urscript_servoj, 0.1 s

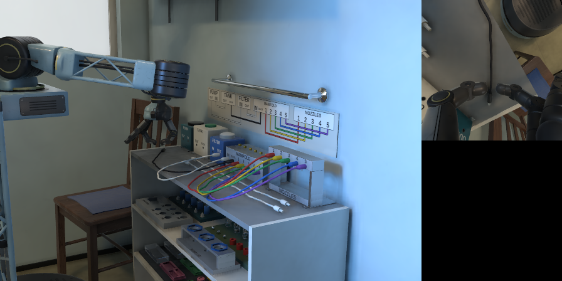R joints 46 97 83 119 82 -87 116, 601 108 49, -2 0 -100, -75 66 1, 15, tips 0 -20 158, 30 125 157, 0 18 160, -30 124 157. Torso joints 539. Camera -269 -1702 491, 52 83 -21, 85 -53 0
servoj([0.7949, 1.6846, 1.4473, 2.0772, 1.4258, -1.5198, 2.0171])
rq_move(230)
set_thumb([0.000, -0.020, 0.158])
set_index([0.030, 0.125, 0.157])
set_middle([0.000, 0.018, 0.160])
set_ring([-0.030, 0.124, 0.157])
set_torso([0.539])

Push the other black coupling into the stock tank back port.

servoj([0.7942, 1.6995, 1.4295, 2.0720, 1.3994, -1.5023, 2.0126])
set_thumb([0.000, -0.021, 0.158])
set_index([0.030, 0.124, 0.157])
